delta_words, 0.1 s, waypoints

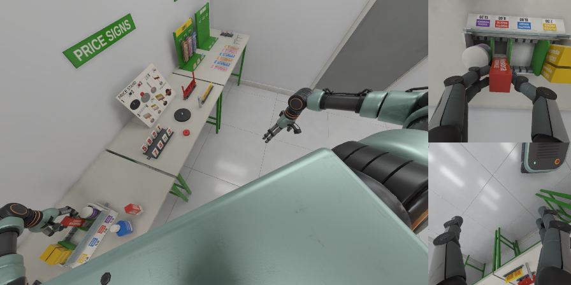R 334 620 421, 0 100 0, -91 0 -42, 126, tips 0 -75 146, 12 74 147, -12 74 147. L -684 766 26, 0 100 0, -35 0 -94, 28, tips 0 24 145, 12 -22 147, -12 -22 146. Base. Camera 911, 0 86 51, 100 0 0

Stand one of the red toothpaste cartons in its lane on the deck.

R right 0 tipaway 0 L up 1 tipaway 0 open 3t500502500i500498500m500498500 B500500500
